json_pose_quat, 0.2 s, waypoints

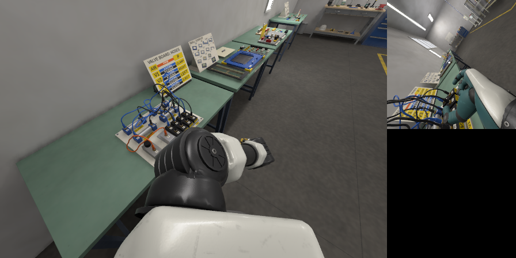R 54 -544 128, 46 -89 6, -88 -46 -6, 39, tips 14 10 115, 15 84 116, 6 43 74, -10 40 66, -21 39 59. Base. Head -85 49. Camera -5 -83 680, 6 -65 -76, -100 -9 0
{"arm": {"position": [0.054, -0.544, 0.128], "rotation": [0.359, 0.575, -0.372, 0.634], "gripper": 0.039, "thumb": [0.014, 0.010, 0.115], "index": [0.015, 0.084, 0.116], "middle": [0.006, 0.043, 0.074], "ring": [-0.010, 0.040, 0.066], "little": [-0.021, 0.039, 0.059]}, "base": [0.000, 0.000, 0.000], "head": [-1.482, 0.853]}

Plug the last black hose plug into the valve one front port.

{"arm": {"position": [0.034, -0.533, 0.141], "rotation": [0.360, 0.541, -0.341, 0.679], "gripper": 0.040, "thumb": [0.015, 0.009, 0.115], "index": [0.015, 0.084, 0.117]}}
